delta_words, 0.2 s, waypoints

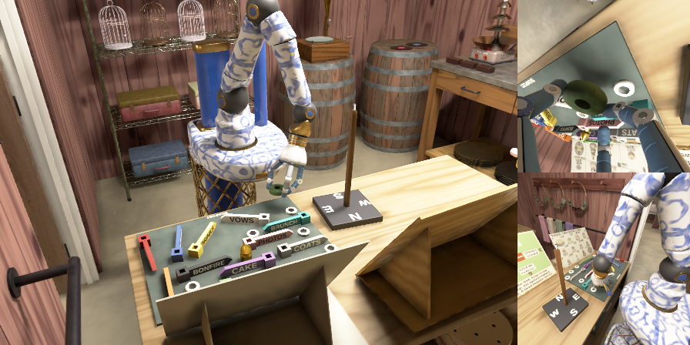R 58 655 1069, -27 90 -35, 79 0 -61, 55, tips 0 -59 147, 0 6 143, -35 21 147. Base. Camera 731, -2 48 88, 100 4 0

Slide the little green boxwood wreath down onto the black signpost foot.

R right 6 up 51 near 1 tipaway 2 cw 18 tipright 8 close 15t500509500i499490497m500500500 B500500500
